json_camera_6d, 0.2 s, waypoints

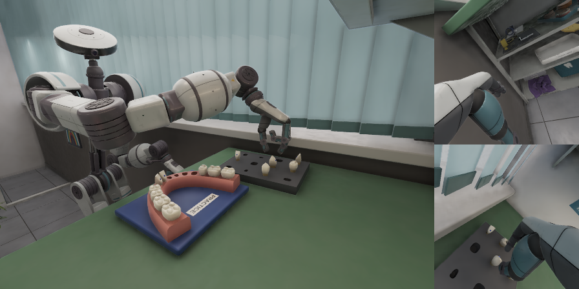R 195 11 705, -3 98 17, 87 11 -48, 15, tips 21 33 153, 23 83 155, 9 54 93. L -222 250 1161, 4 95 30, -94 -6 33, 119, tips 21 14 152, 30 -130 154, 6 -130 154. Base. Camera 1423, -4 -95 -30
{"right": {"position": [0.195, 0.011, 0.705], "rotation": [0.489, -0.136, 0.862, 0.872, 0.111, -0.477], "gripper": 0.015, "thumb": [0.021, 0.033, 0.153], "index": [0.023, 0.083, 0.155], "middle": [0.009, 0.054, 0.093]}, "left": {"position": [-0.222, 0.250, 1.161], "rotation": [-0.338, 0.295, -0.894, -0.940, -0.065, 0.334], "gripper": 0.119, "thumb": [0.021, 0.014, 0.152], "index": [0.030, -0.130, 0.154], "middle": [0.006, -0.130, 0.154]}, "base": [0.000, 0.000, 0.000]}

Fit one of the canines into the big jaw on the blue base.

{"right": {"position": [0.197, 0.030, 0.712], "rotation": [0.496, -0.135, 0.857, 0.868, 0.114, -0.484], "gripper": 0.011, "thumb": [0.021, 0.038, 0.152], "index": [0.023, 0.078, 0.154], "middle": [0.009, 0.054, 0.092]}, "left": {"position": [-0.222, 0.251, 1.161], "rotation": [-0.338, 0.295, -0.894, -0.940, -0.065, 0.334], "gripper": 0.119, "thumb": [0.021, 0.013, 0.152], "index": [0.030, -0.130, 0.154], "middle": [0.006, -0.130, 0.154]}, "base": [0.000, 0.000, 0.000]}
